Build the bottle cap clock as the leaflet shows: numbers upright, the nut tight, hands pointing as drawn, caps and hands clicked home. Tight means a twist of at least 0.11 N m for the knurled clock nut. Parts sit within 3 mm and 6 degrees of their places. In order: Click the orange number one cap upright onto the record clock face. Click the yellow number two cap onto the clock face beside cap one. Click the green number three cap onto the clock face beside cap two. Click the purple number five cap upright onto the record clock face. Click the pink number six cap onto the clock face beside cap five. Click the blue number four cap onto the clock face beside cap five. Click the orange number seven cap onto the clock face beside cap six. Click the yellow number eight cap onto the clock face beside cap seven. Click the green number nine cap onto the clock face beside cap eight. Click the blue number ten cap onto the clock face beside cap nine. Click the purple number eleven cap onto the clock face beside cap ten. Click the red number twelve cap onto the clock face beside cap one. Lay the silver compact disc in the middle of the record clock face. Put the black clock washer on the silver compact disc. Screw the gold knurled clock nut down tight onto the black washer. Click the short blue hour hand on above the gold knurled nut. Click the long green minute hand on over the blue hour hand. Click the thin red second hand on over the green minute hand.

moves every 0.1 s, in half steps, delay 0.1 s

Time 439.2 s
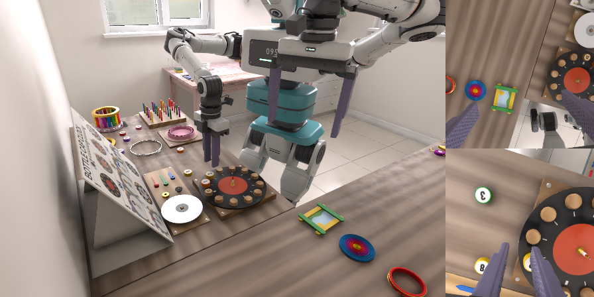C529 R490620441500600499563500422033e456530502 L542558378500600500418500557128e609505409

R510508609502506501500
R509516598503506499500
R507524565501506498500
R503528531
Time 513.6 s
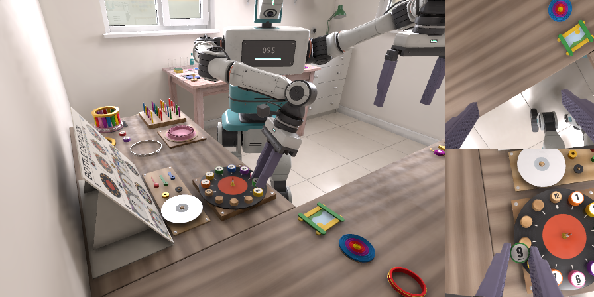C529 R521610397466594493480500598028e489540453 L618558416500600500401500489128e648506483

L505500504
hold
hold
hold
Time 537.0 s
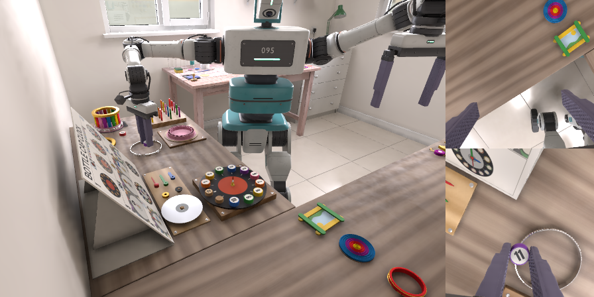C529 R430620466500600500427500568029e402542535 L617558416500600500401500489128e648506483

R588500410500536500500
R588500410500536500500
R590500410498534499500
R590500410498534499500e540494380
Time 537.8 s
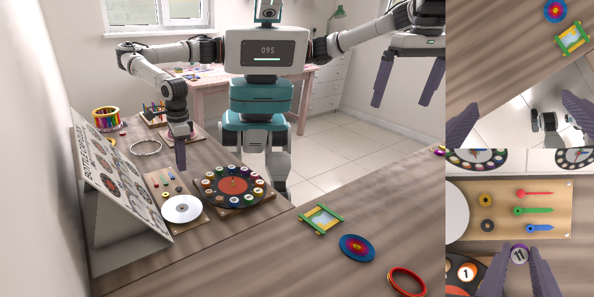C529 R469620427500600501470499595029e420541481 L617558416500600500401500489128e648506483

R588500410498534499500
R588500410498532499500
R587502413497532501500
R580504421497530501500
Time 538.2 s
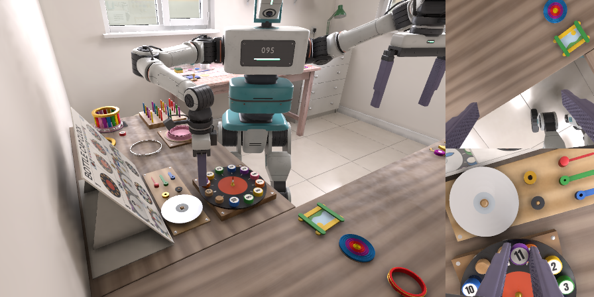C529 R489620407500600501495499600029e441542463 L617558416500600500401500489128e648506483

R556510444496522499500
R530516467496514499500
R510512485
hold
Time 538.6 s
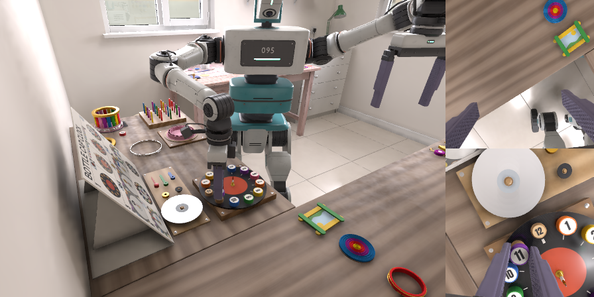C529 R497623399500600500507500600029e452544458 L617558416500600500401500489128e648506483

hold
hold
R497510501
R496518500
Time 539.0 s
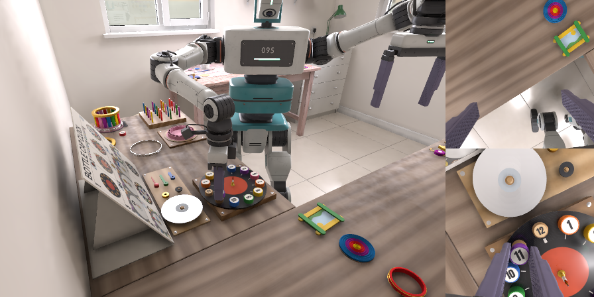C529 R497623399500600500507500600029e452545458 L617558416500600500401500489128e648506483

R496522499
R498520499500500500510
R500512500500500500505
R500504500
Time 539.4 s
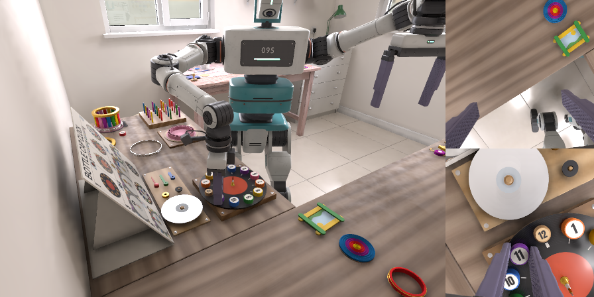C529 R496627399500600500507500600029e452547458 L617558416500600500401500489128e648506483

hold
R500498500
R500486500
R500476500
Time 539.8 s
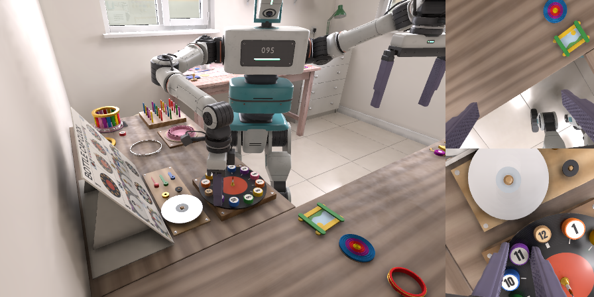C529 R496626399500600500507500600034e452546458 L617558416500600500401500489128e648506483

R502480501
R502490501
hold
hold
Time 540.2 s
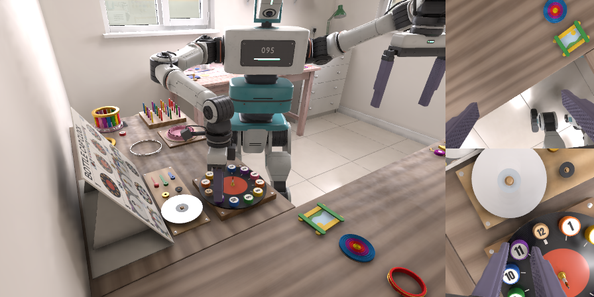C529 R497623399500600500507500600034e452545458 L617558416500600500401500489128e648506483

R500500500500500500482
hold
hold
hold
R500502500
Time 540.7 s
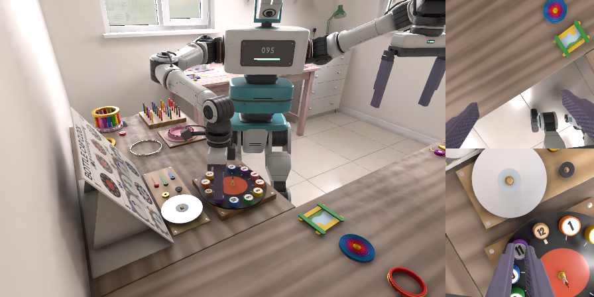C529 R497623399500600500507500600016e452545458 L617558416500600500401500489128e648506483

R500506500
R500512500
R500518500
R500524500
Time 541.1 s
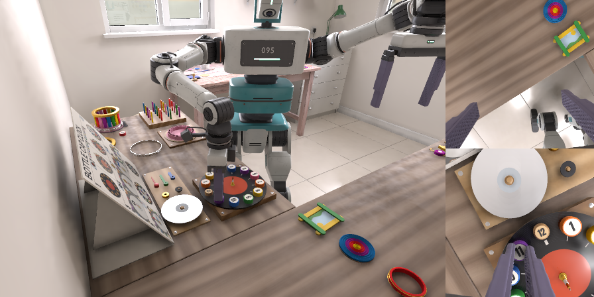C529 R497625399500600499507501600016e452545458 L617558416500600500401500489128e648506483

R500532500
R500538500
R499538502
hold
hold
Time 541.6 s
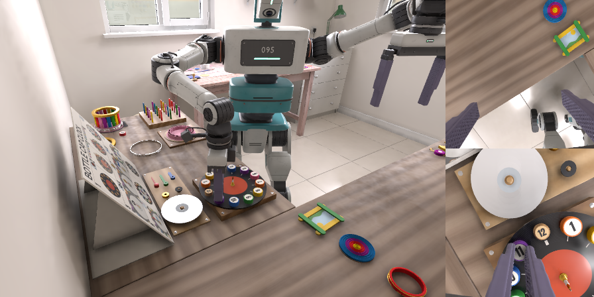C529 R497625399500600499507501600016e453546458 L618558416500600500401500489128e648506483

R500522500
R500508500
R499490502
R492474510500504500503
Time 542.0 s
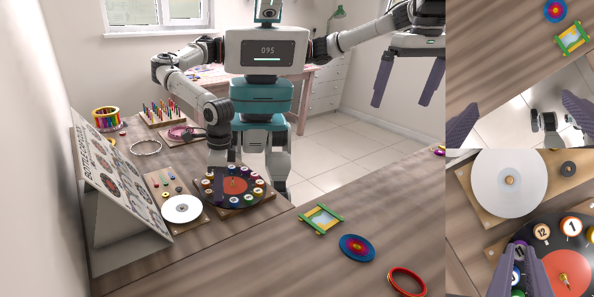C529 R497624399500600500507500600016e452545458 L618559415500600500401500489128e648506483

R464470538500512500500
R435480567500522500505
R416492585500526500500
R412498590500528500507
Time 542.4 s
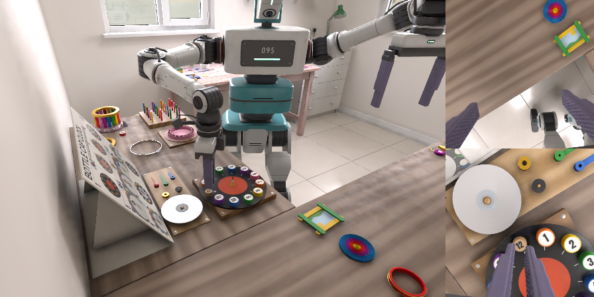C529 R485620411500600499520501598021e435542467 L617558416500600500401500489128e648506483

R411500592503528499500
R410500594503528499500e412492588
R410500594502528501500e420494598
R410500594502528501505e429500606
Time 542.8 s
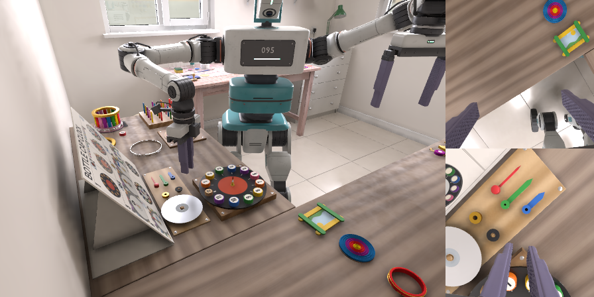C529 R468620429500600499538501592023e420541482 L617558416500600500401500489128e648506483

R410502594502528501500e437502613
R410502594502528501500e448502619
R410500594503528499500
R411500592503528499504
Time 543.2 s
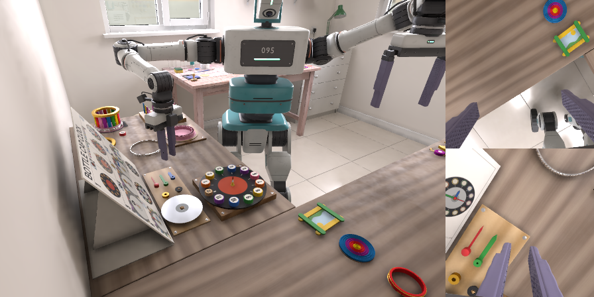C529 R446620452500600499559500581028e404542514 L617558416500600500401500489128e648506483

R411502592502528501500
R413502593502528501500
R411500592502528501500
R411500592502528501505e523508625
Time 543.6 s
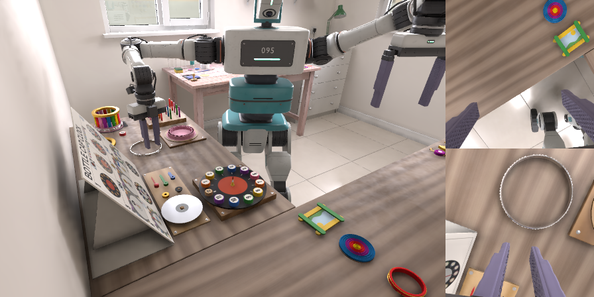C529 R426620472501600499575500566032e403542544 L617558416500600500401500489128e648506483

R413500593502528501500e531510615
R413500591502528501500e537508600
R411500592502528501500
R411502592502528501504
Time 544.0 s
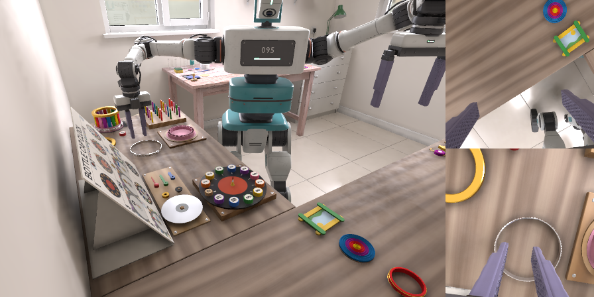C529 R409620490501600500586499551037e409544562 L617558416500600500401500489128e648506483

R411500592501528503500
R412500590501528503500e539502556
R415506587502526501500e531506542
R425516578502524501503e525504531
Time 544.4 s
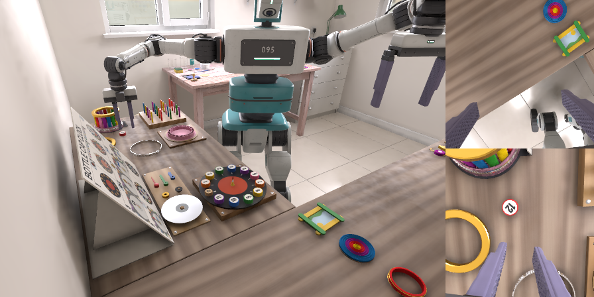C529 R388620512501600500596499529041e420543580 L618558416500600500401500489128e648506483

R449524553501518503500
R475528527501512503500
R491520507
hold
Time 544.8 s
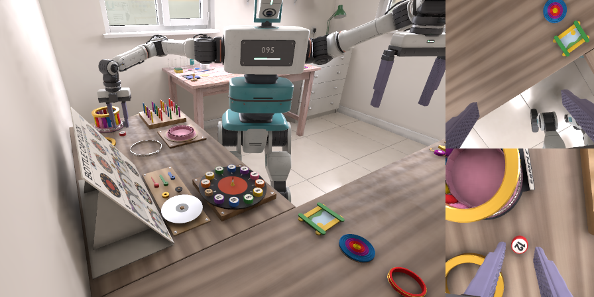C529 R381625520500600500598500520044e421544582 L617558416500600500401500489128e648506483

R500500500500500500500
R500500500
hold
R501502498
R500516500
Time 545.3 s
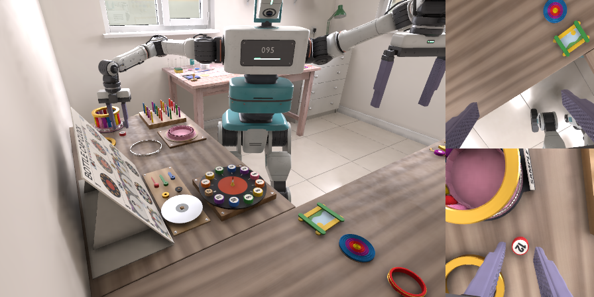C529 R381625520500600500598500520044e421544581 L617558416500600500401500489128e648506483

R500532500
R500538500
R501536498e499516497
R500522500e499512497
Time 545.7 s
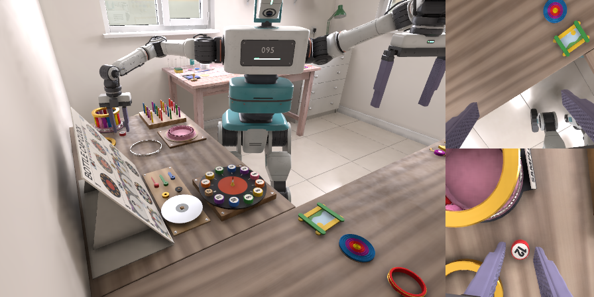C529 R381631520500600500598500520044e421545581 L617558416500600500401500489128e648506483

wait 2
R502500501500500500474
hold
R500500500
hold
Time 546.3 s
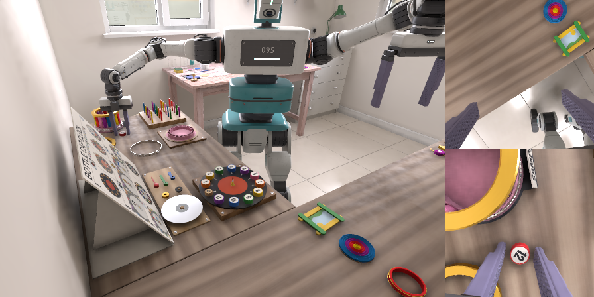C529 R381634520500600500598500520044e421547580 L617558416500600500401500489128e648506483

hold
hold
hold
hold
R501482498500494500500
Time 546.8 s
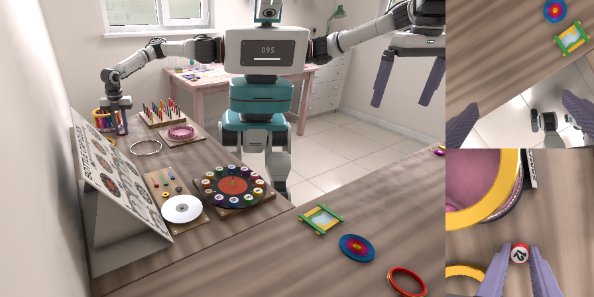C529 R381634520500600500598500520029e421547580 L617558416500600500401500489128e648506483

R505460493500484500500
R527444474500458500500
R550440448500432500500e492484493
R571456427500416500500e480492475
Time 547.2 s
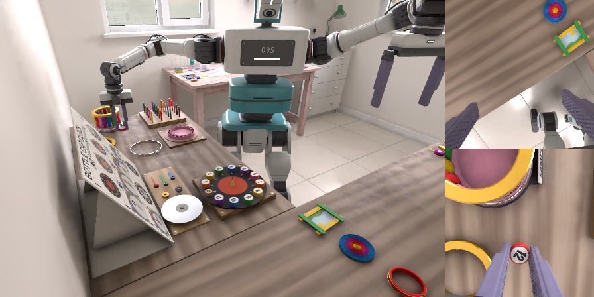C529 R386623514499600500587501549029e420543580 L618558416500600500401500489128e648506483

R585478413501410498500e468498455
R591494404501410498500e460498444
R591500402498410499500e458500432
R591502404498408499500e457500417
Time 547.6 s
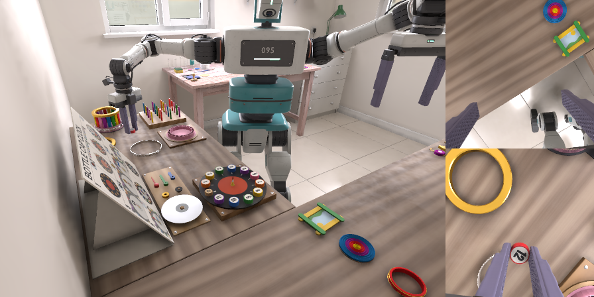C529 R405620494499600500537500593029e412542568 L617558416500600500401500489128e648506483

R592500405499408497500e458498404
R592500405499410497500e463502389
R591500404498410499500
R591498402498410499500
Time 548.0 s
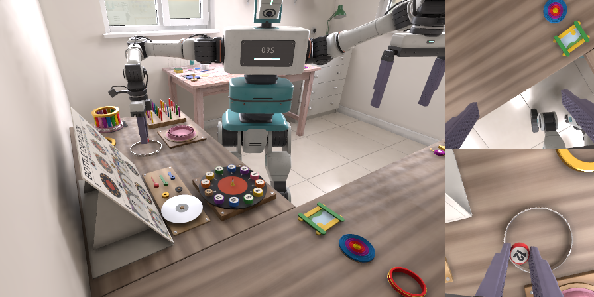C529 R423620475500600500476500597029e405542551 L617559416500600500401500489128e648506483

R591498402500410500500
R591500404500410500500
R592500405498410499500
R592500405496408499500
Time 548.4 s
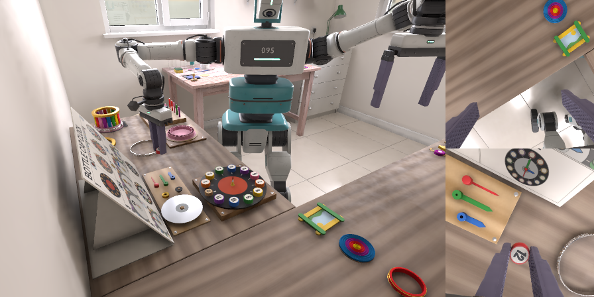C529 R443620454499600501420499560029e403542520 L617558416500600500401500489128e648506483

R591500404498408499500e544494374 Le500500500
R591500402498408499500e556492378
R591498402498408499500e568494385
R592498405498410499500
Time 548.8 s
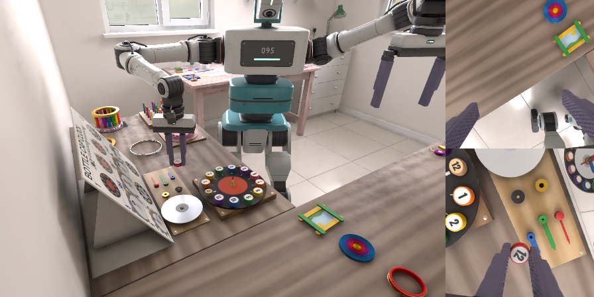C529 R466620431499600501401500485029e417541486 L617558416500600500401500489128e648506483

R591498404498410499500
R587500407498412499500
R579504417498420499500
R555510442498442499500
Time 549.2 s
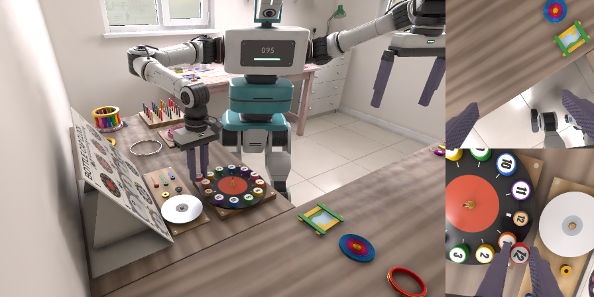C529 R485620411500600501430500428029e436542467 L618558416500600500401500489128e648506483

R529516468498464499500
R509512487498482499500
hold
hold
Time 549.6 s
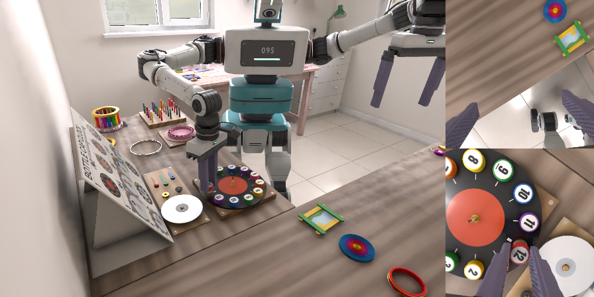C529 R489622407500600500444500417029e441544464 L617558416500600500401500489128e648506483

R500500500
R500502500
R500510500
R500518500
R500522500
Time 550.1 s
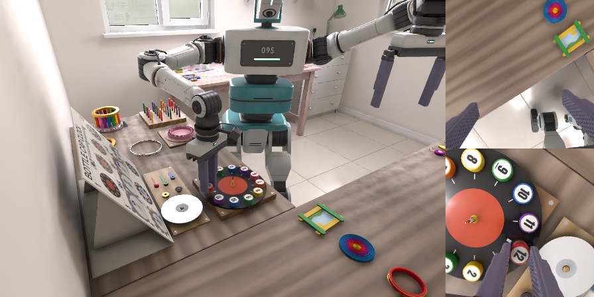C529 R489624407500600500444500417029e441545463 L617558416500600500401500489128e648506483

R500522500500502500510
R500514500500502500505
hold
hold
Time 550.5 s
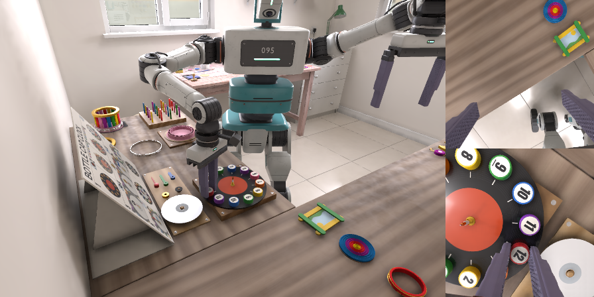C529 R489627407500600500443500418029e442546463 L617558416500600500401500489128e648506483

hold
hold
R500498500
R500488500
R500478500
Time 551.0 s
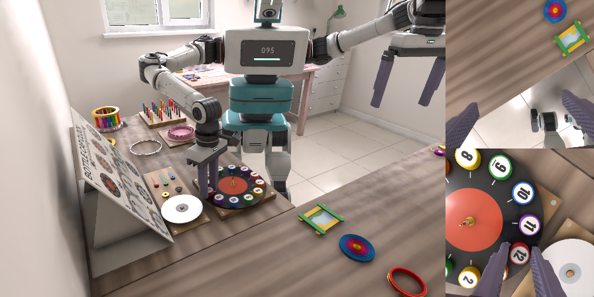C529 R489627407500600500443500418034e442546463 L617558416500600500401500489128e648506483

R500480500
R500490500
hold
hold
